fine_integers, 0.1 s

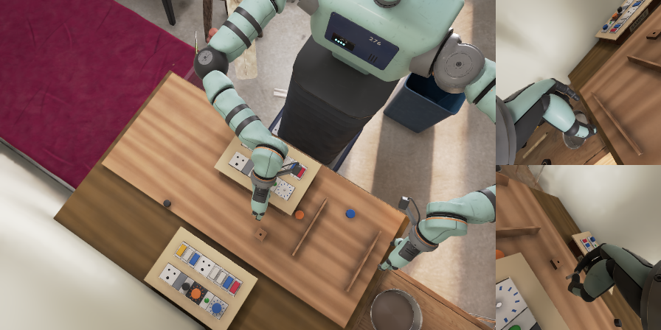R 583 15 110, 8 2 -100, 95 29 8, 0, tips 14 30 90, 16 44 92, 5 38 54. L 512 351 170, 0 0 -100, -100 1 0, 36, tips 13 -6 104, 13 -73 105, 5 -37 63. Base. Camera 708 57 1107, -20 -13 -97, -55 83 0
58338,1466,10954,18365,24868,962,0,1418,3014,9035,1631,4445,9164,534,3752,5448,51233,35053,16956,-22130,22292,-100,3649,1283,-568,10412,1269,-7302,10488,537,-3653,6253,0,0,0

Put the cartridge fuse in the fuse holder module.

54604,-1859,10862,19987,23643,793,17,1495,3315,8855,1631,4159,8999,535,3712,5472,51228,35071,16951,-22127,22279,-83,3630,1301,-562,10411,1263,-7310,10489,457,-3650,6258,-3,0,0
